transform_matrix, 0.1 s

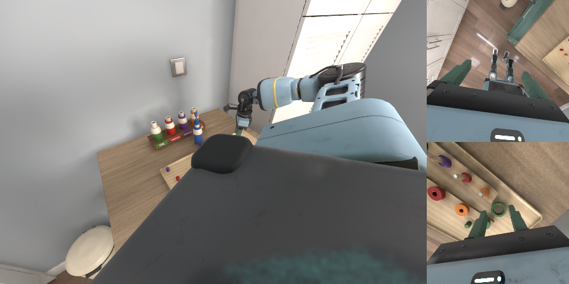R 284 -658 931, 12 6 -99, 43 -90 0, 46. L 341 132 1274, 0 0 -100, 0 -100 0, 110. Base. Head -60 42. Camera 90 -73 1422, 37 -64 -67, -87 -50 0
right matrix: 0.893 0.433 0.120 0.284 0.429 -0.901 0.062 -0.658 0.135 -0.004 -0.991 0.931; gripper: 0.046
left matrix: 1.000 0.002 -0.001 0.341 0.002 -1.000 0.000 0.132 -0.001 0.000 -1.000 1.274; gripper: 0.110
base: 0.000 0.000 0.000
head: -1.049 0.732

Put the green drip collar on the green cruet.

right matrix: 0.894 0.433 0.120 0.284 0.428 -0.902 0.061 -0.658 0.134 -0.003 -0.991 0.929
left matrix: 1.000 0.001 -0.001 0.341 0.001 -1.000 0.000 0.132 -0.001 0.000 -1.000 1.274
